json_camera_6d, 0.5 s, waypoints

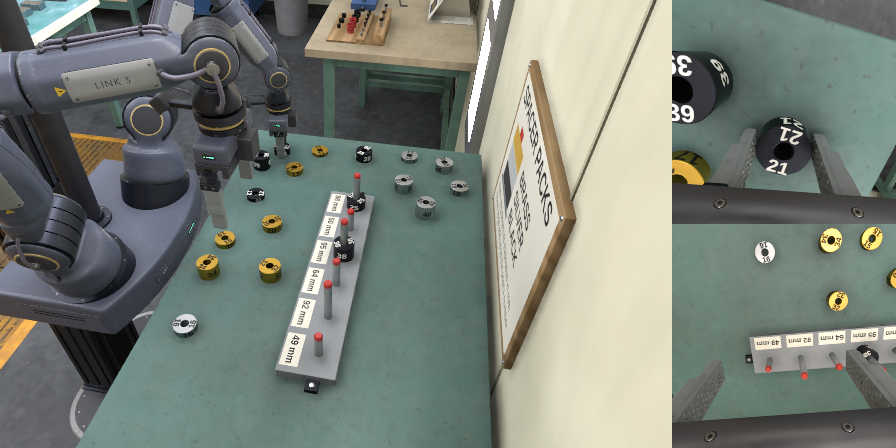R -156 -45 771, -1 74 67, 19 -66 73, 110. L -152 -213 1425, -1 74 67, 1 -67 74, 49. Base. Camera 1666, 1 -74 -67
{"right": {"position": [-0.156, -0.045, 0.771], "rotation": [-0.982, -0.132, 0.132, 0.187, -0.660, 0.728], "gripper": 0.110}, "left": {"position": [-0.152, -0.213, 1.425], "rotation": [-1.000, -0.013, 0.006, 0.013, -0.671, 0.741], "gripper": 0.049}, "base": [0.000, 0.000, 0.000]}

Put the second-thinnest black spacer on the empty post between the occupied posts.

{"right": {"position": [-0.156, -0.045, 0.771], "rotation": [-0.982, -0.132, 0.132, 0.187, -0.660, 0.727], "gripper": 0.110}, "left": {"position": [-0.149, -0.221, 1.413], "rotation": [-1.000, -0.013, 0.005, 0.013, -0.671, 0.741], "gripper": 0.025}, "base": [0.000, 0.000, 0.000]}
